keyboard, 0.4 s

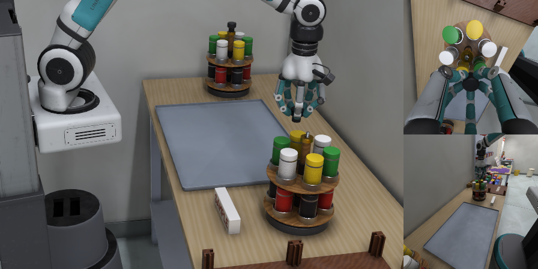R 252 578 1262, 0 100 0, -89 0 45, 26, tips 0 -22 145, 21 -7 145, 12 17 145, -13 17 145, -20 -7 145. Base. Camera 873, 1 46 89, 100 -3 0

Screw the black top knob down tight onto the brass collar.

> d22 f5 s27 x15
